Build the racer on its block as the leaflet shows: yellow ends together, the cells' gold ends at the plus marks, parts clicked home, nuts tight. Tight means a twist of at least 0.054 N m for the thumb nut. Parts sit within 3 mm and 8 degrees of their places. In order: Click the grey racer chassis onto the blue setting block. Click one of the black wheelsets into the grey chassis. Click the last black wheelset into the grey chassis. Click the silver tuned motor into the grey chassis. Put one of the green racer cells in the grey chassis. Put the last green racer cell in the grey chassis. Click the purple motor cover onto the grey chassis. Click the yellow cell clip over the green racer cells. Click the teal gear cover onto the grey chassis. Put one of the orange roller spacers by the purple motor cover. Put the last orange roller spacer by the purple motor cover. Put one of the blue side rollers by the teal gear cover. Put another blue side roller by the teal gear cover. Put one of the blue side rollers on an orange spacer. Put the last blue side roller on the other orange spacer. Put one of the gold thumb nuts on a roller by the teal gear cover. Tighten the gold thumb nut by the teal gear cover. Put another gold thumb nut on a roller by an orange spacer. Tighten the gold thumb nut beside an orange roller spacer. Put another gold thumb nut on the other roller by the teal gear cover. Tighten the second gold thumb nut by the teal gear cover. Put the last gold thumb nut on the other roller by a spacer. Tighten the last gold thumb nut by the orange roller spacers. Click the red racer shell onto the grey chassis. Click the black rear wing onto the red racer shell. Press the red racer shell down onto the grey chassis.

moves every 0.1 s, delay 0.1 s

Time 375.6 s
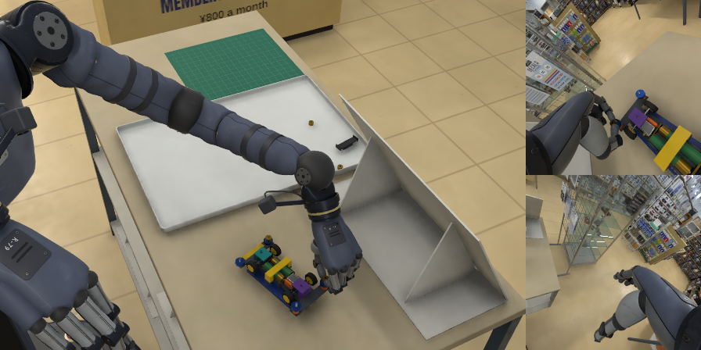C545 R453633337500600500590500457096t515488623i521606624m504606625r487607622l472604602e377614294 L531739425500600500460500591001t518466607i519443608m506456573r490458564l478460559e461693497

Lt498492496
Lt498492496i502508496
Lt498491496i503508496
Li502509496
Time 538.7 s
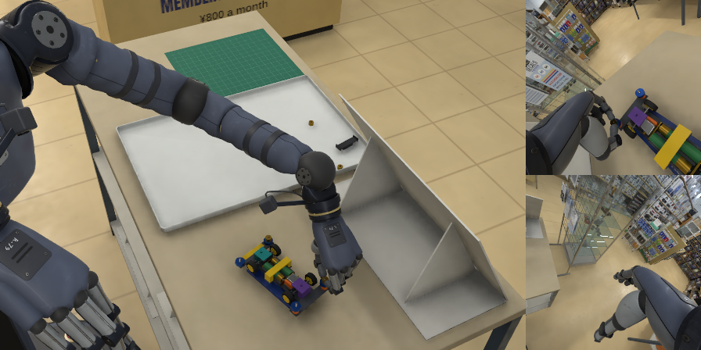C545 R453633337500600500590500457096t515488623i521606624m504606625r487607622l472604602e377615294 L531739425500600500460499592002t518465606i519442608m506455564r490457557l478458552e464689500

Li501504498m500500501r500500501l500501501
Lt500501500i500496500m500501503r500501503l500501502
Lt500503500i500495500m500501504r500501504l500501503
Lm500500504l501500503
Lt501502500i499498500r500500502
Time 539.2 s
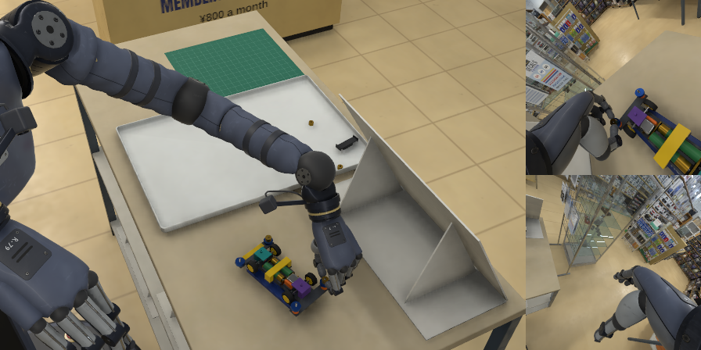C545 R453633337500600500590500457096t515488623i521606624m504606625r487607622l472604602e377615294 L531739426500600500460499592005t518467606i519437608m506456568r490458561l478460555e464689500

Lm500500502r500500502
Li499501500m500500502l500500501
Lt501498499i500503499l500500501
Lt500494498i501508498r500500501
Lt501491498i502511497m500500501l500500501
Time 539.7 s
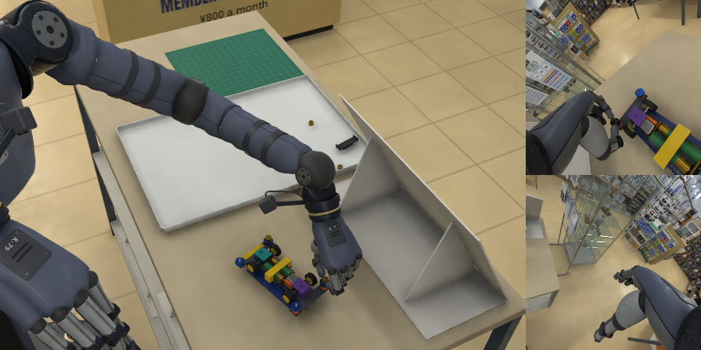C545 R453633337500600500590500457096t515488623i521606624m504606625r487607622l472604602e377615294 L531739426500600500460500592005t519467605i518439607m506456571r490458563l478460557e464689500

Lt499492498
hold
Lt498493497i502508496m500500501r500500501
Lt498492497
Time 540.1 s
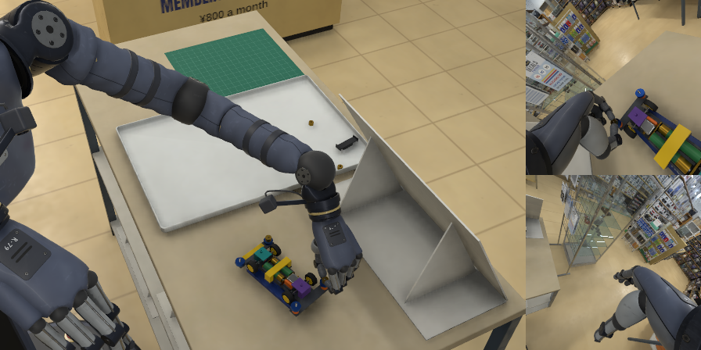C545 R453633337500600500590500457096t515488623i521606624m504606625r487607622l472604602e377615294 L531739426500600500460500592000t518464606i519441608m506456572r490458564l478460557e464689500

Lt497492497i502509496
Li502509496l501500501
Lt498491497
Lt498491497i501509496
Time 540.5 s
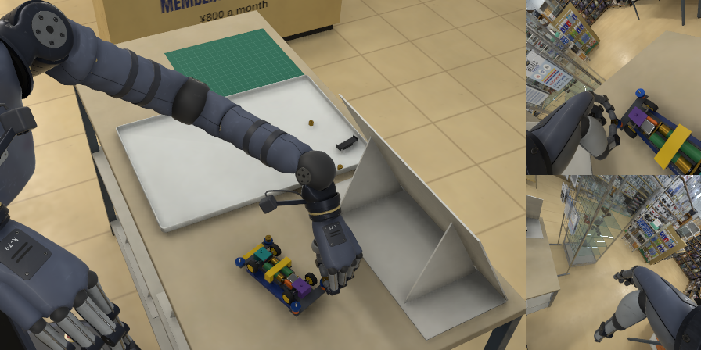C545 R453633337500600500590500457096t515488623i521606624m504606625r487607622l472604602e377615294 L531739426500600500460500592000t515464606i523442609m506456572r490458564l479460558e464689500

Li499509496
Lt495499500i502502499
Lt494501500i503499499
Lt494502499i504498499
